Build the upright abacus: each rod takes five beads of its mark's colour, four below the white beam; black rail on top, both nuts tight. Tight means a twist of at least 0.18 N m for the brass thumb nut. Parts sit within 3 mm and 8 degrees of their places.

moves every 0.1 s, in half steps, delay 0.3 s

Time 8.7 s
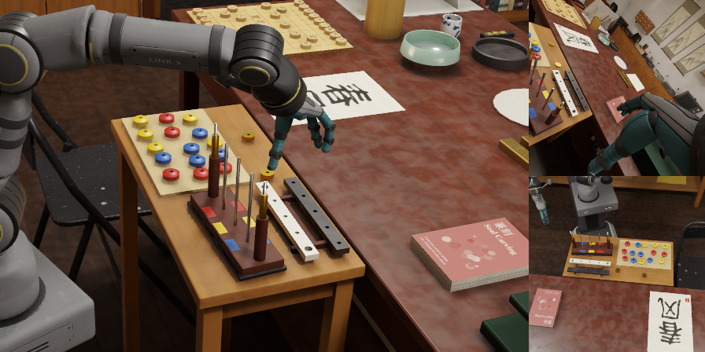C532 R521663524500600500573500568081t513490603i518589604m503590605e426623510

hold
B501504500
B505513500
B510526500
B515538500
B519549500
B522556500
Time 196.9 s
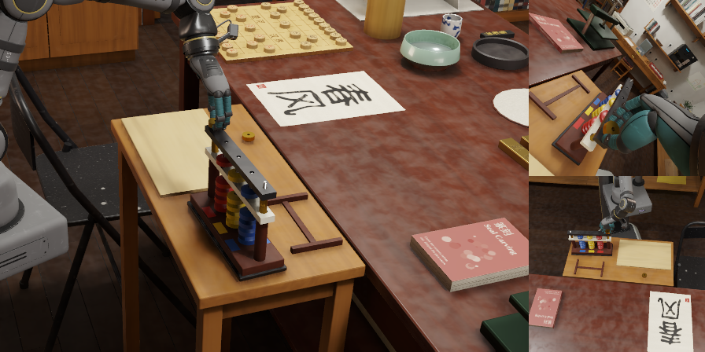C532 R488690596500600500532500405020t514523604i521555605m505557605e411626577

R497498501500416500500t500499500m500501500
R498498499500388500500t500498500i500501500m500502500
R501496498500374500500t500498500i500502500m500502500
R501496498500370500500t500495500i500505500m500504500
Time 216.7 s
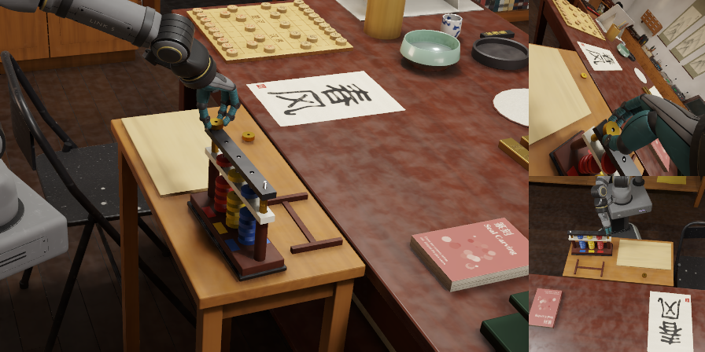C532 R488690595499600500580501560020t513523604i521554605m506556605e396621565

R503496497501596498500t502514496m499493497
R503496499499598497500
R501498498499598497500
R500498500499598497500t501515495i499492498m500492497
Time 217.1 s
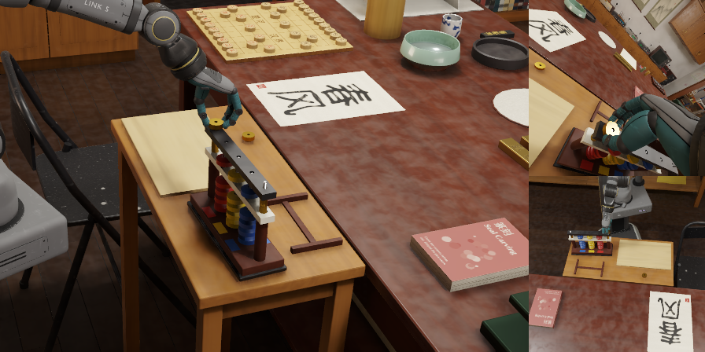C532 R488690596499600500600501507020t513523604i520555605m505556605e392621565

R498500499501598498500
R498500499500596500500
R498500499500596500500
R500500500500596500500
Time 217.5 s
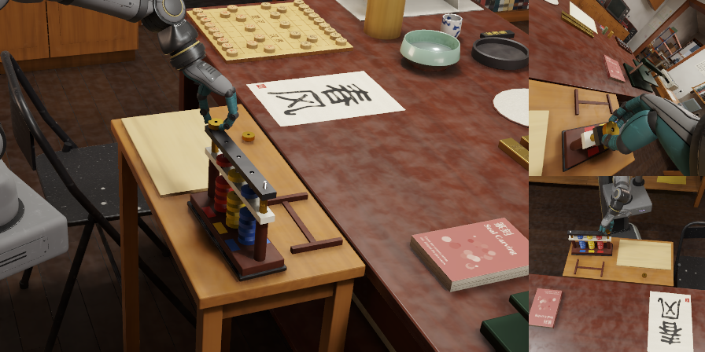C532 R488690596500600500586500450020t514523604i520555605m505556605e397621569

R500500500500592500500
R500500500500578500500
R500500500499552502500t500511497i499494498m500494498
R498498499499504502500t500503500i500498500m500498500
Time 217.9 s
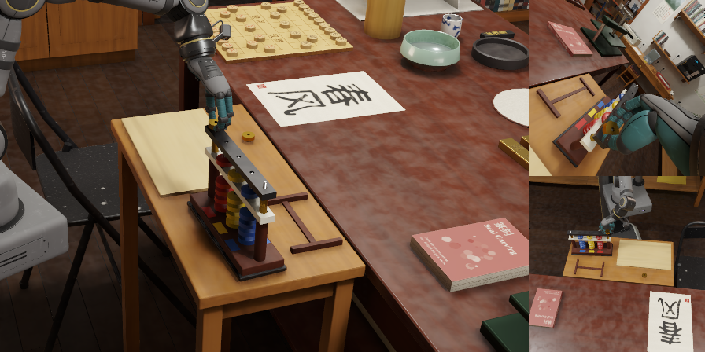C532 R488690596500600500543500410020t514523604i520555605m505556605e408625576

R497498501500456500500t500499500i500501500m500501500
R497498501500412500500t500499500i500502500m500501500
R498498499500386500500t500498500i500502500m500502500
R501498498500374500500t499498500i500502500m500502500
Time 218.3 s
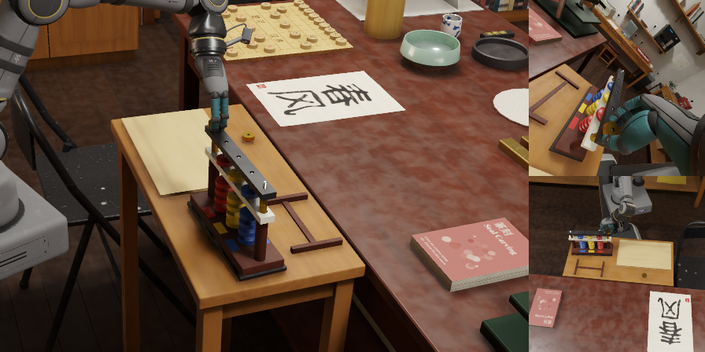C532 R488690595500600500521500402022t514522604i521556606m505557605e416629580

R503496499500372500500t500496500i500503500m500504500
R504496499500374500500t500497500
R504496499502378501500t500498500i500502500m500501500
R505496497502388501500t499499500
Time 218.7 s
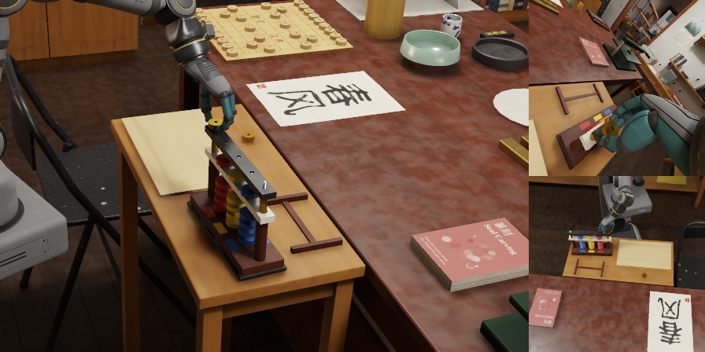C532 R488690595500600500578500437027t514520604i521559606m505559605e403623573

R505496497503400499500
R504496499501406498500m500501500
R504498501503406499500m500501500
R501500503500404500500i499500500
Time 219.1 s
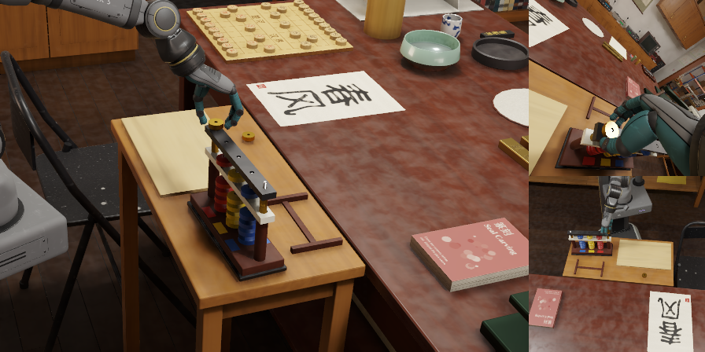C532 R488690595499600499600501505031t514518604i521561606m505561605e393621566

R502500501502398501500t499500500
R499500502502386501500
R500502500502376501500
R501502498502370501500
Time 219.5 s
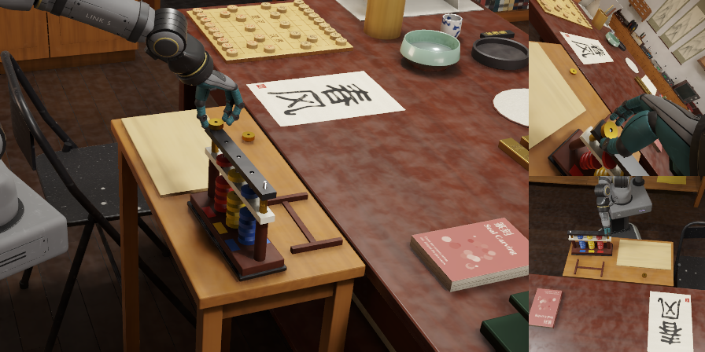C532 R488690595500600499581501559032t513517604i520561606m505562605e394621565

R499504497502378501500
R501504498502394501500
R500504500501422503500
R500502500499456502500
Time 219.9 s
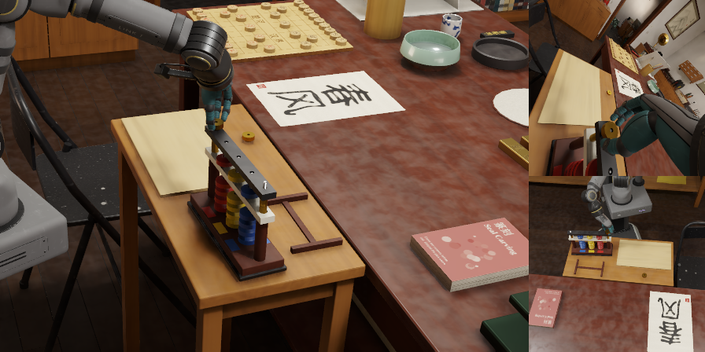C532 R488690595501600499511500599032t513517604i520561606m505562605e412625569

hold
hold
hold
hold
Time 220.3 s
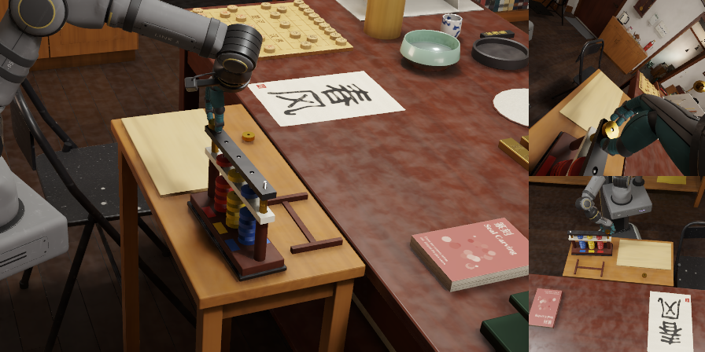C532 R488690595500600500476500597032t513517604i520561606m505562605e420629570

R503498499t500505500i500494500m500495500
R503498499500502500500
Ri500494500m500495500
R500500500500506500500i500498500m500498500
R501500498500518500500t500505499i500496499m500497499
R501500498500536500500t501512497i499493498m500495498
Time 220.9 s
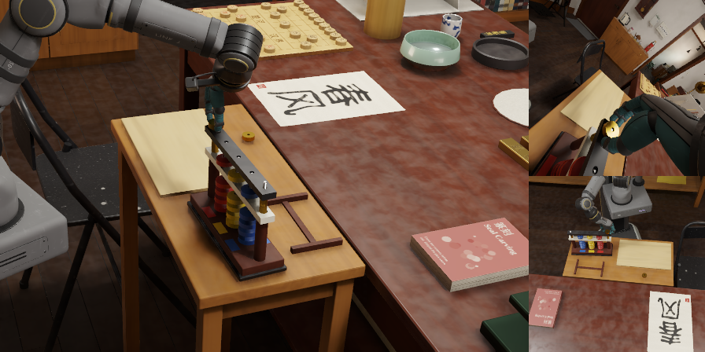C532 R488690595500600500476500597025t513521604i520558606m505558605e421630570

R501500498500560500500t502516495i499491497m500492497
R500500500500580500500t502516495i499491497
R500498500500592500500t502516495i499490497m499491497
R500498500500596500500
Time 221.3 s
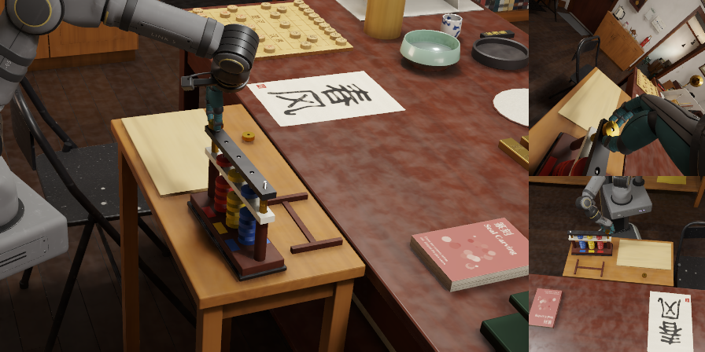C532 R488690595500600500486500599022t512523604i520556606m505557605e418628570

R502496501500596500500
R503496503500596500500i498491497
R503496503500596500500
R503496503500596500500
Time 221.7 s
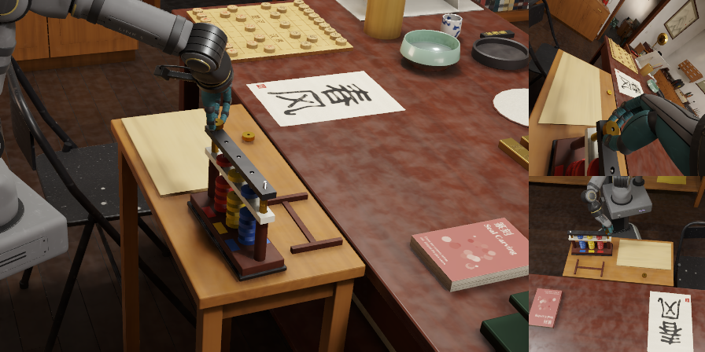C532 R488690595500600500537500593020t513524604i521555605m505557605e406623568

R504496501500594500500
R504496499500594500500
R504496499501594498500
R505496497499596497500
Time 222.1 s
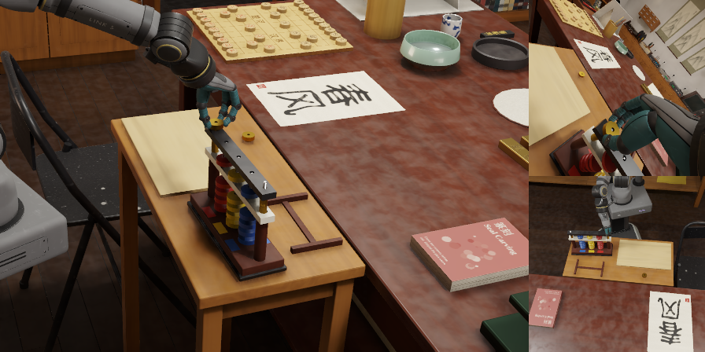C532 R488690595499600499583501556020t513523604i520555605m505556605e395621565

R503496497499598497500
R503498499499598497500
R501498498499598497500t501516495m500494497
R500500500500598500500
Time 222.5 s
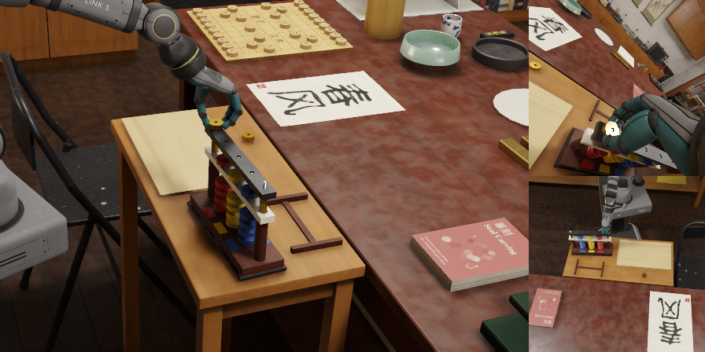C532 R488690595499600500600501503020t513523604i520555605m505556605e392621565

R500500500500598500500
R500500500500596500500
R500500500498596499500
R500500500498594499500
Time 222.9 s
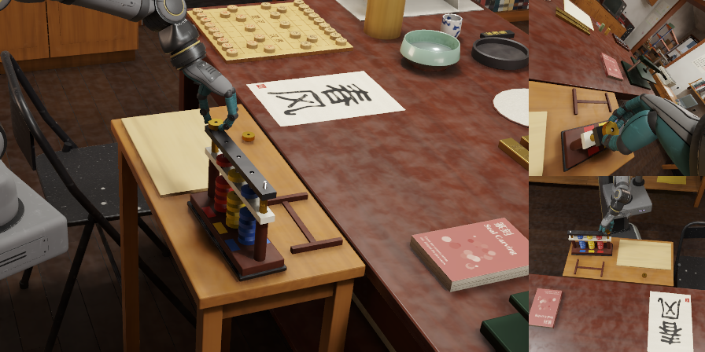C532 R488690595500600500584500446020t513523604i520555605m505556605e399622570

R500500500500582500500e561532531
R501500498500560500500t502513496i499493498
R501498498500514500500t501505499i499497499m500497499
R498498499499466502500t500499500i500501500m500501500
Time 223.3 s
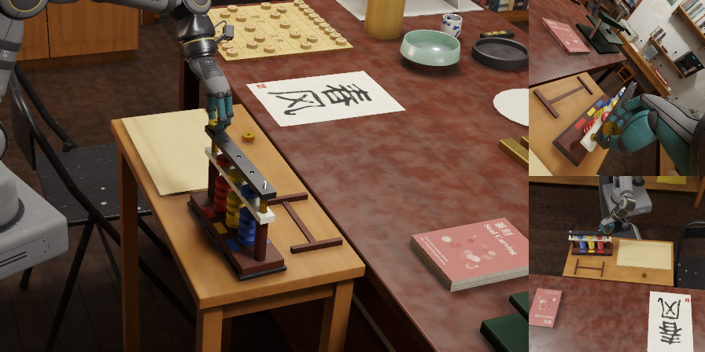C532 R488690596500600500540500408020t512523604i520555605m505557605e411626578

R498498499500420500500t500499500
R498498499500390500500t500498500i500502500m500502500
R501496498500374500500t499498500i500502500m500503500
R501496496500370500500t499497500i500504500m500504500
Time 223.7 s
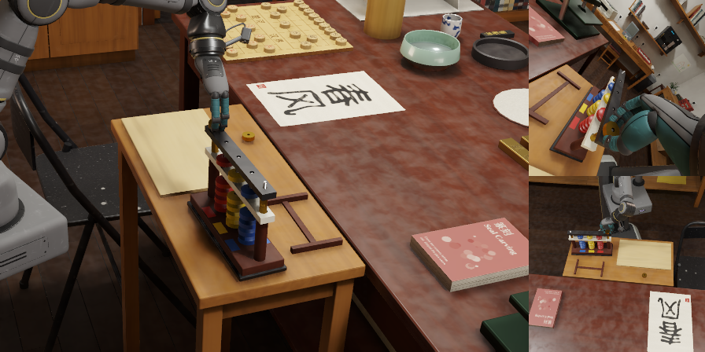C532 R488690596500600500523500403022t513522604i520556605m505557605e414628579

R503496497500372500500m500502500
R503498499502376501500
R504496499502386501500
R506496500503396499500
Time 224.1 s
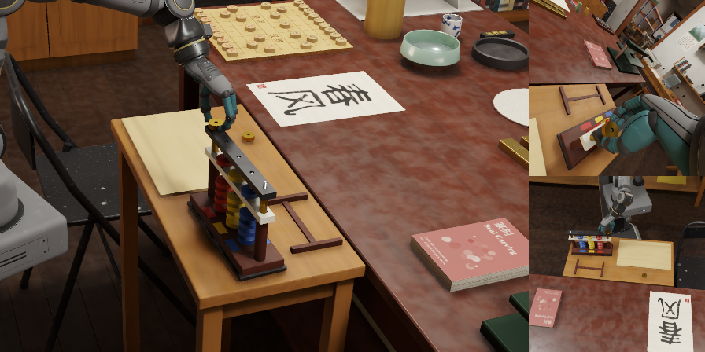C532 R488690595499600500581501441028t513519604i520559605m505560605e400622571

R506496500501404498500
R504498501501404498500
R502498501503404499500
R499500502503400499500
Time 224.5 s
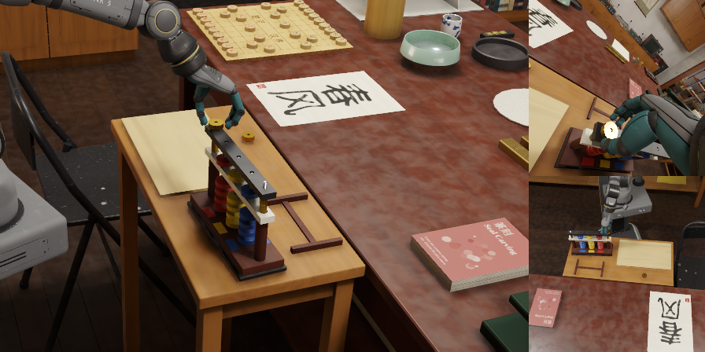C532 R488690595498600500600502509031t512518604i520561605m505561605e392621566

R499500502503390499500
R500502500502378501500
R501502498502370501500
R501504496502374501500
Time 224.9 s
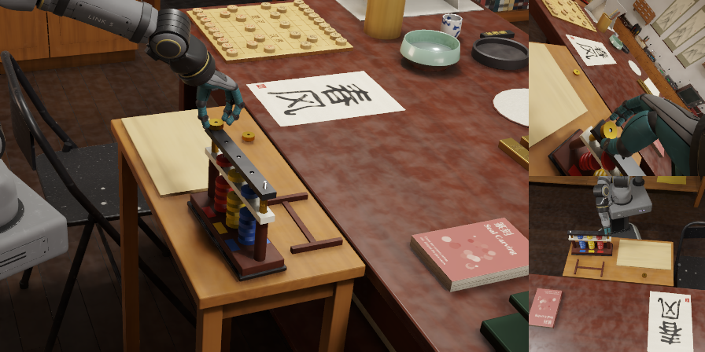C532 R488690595499600499573501569031t512518604i520561605m505561605e399621566

R501504498502390501500
R501504498501416503500
R500502500501450503500
hold
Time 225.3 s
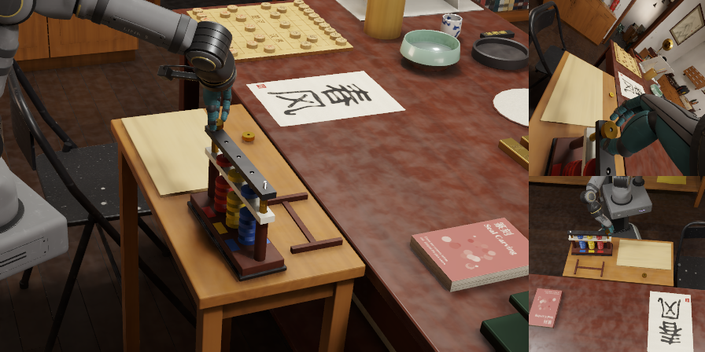C532 R488690595501600499514501599031t512518604i520561605m505561605e411625568

hold
hold
R498500499t500504500i500496500m500497500
R496500501498502499500t500505500i500495500m500496500
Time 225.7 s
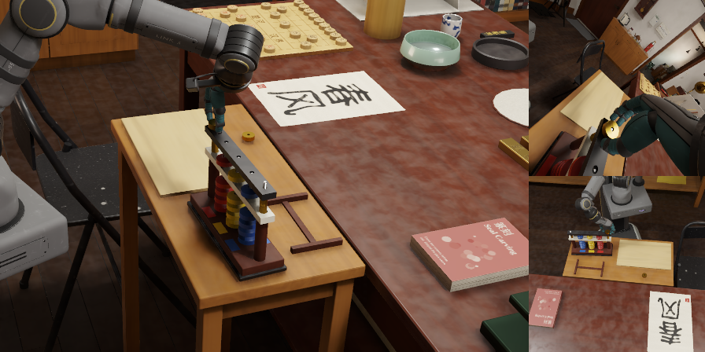C532 R488690595500600500475500597031t512518604i520561605m505561605e421630570

R497500501498504499500t500505500m500496500
R500500500500506500500t500504500i500496500m500496500
R500500500500518500500i499499500m500499500
R500500500500532500500t501509498i499496499m500497499
